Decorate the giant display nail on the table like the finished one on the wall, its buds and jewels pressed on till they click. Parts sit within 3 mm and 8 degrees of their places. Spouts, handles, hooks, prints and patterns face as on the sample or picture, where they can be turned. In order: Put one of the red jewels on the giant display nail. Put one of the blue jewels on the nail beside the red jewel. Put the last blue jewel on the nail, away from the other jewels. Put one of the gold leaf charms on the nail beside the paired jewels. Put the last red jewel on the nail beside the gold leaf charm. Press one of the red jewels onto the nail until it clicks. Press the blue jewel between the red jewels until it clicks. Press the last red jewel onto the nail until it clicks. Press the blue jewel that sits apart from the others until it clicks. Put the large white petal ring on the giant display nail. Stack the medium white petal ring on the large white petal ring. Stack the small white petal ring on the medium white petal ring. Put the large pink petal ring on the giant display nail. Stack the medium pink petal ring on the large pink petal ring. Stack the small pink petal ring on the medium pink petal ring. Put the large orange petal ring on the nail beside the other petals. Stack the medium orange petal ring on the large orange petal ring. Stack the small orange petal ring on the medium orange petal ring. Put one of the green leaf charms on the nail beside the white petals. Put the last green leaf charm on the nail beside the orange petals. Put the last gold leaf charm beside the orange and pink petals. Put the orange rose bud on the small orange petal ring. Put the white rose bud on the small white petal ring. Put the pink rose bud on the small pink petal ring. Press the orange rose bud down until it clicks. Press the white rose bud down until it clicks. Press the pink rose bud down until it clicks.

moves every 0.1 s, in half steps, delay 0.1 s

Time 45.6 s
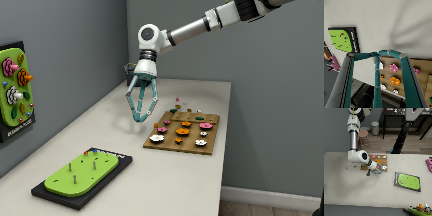C520 R479600493484585450576543549007t500493698i511503699m490503699e576510526

R456494360479472530500
R457494358479472532500
R457494358479474532500e470548467
R456494360479474532500
R456496360479476532500
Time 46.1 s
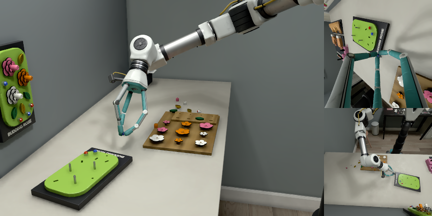C520 R470599467479574436556563554007t500493698i511503699m490503699e571518521

R457496358480476535500
R459502358480478535500
R458504360480478537500
R460514371482482535500i491499497
R465520386485484532500
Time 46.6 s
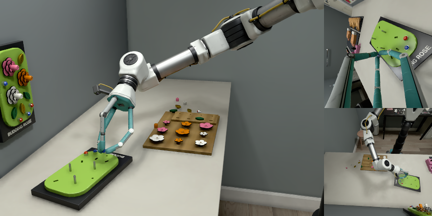C520 R460598438475558423529581551007t500493698i511503699m490503699e564530511

R476528419489490522500
R486530450493494513500
R495524476
R500512490499500504500
R501502496
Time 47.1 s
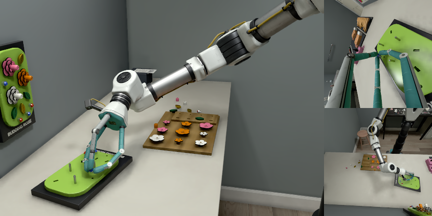C520 R455603424474550417516587547007t500493698i510503699m490503699e559540500

hold
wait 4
R502498500
hold
hold
R500506498
